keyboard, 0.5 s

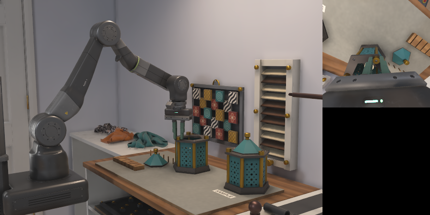R 70 336 1690, 0 100 0, -93 0 37, 20. Base. Camera 1325, 0 12 99, 100 1 0

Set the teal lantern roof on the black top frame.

> r3 z24
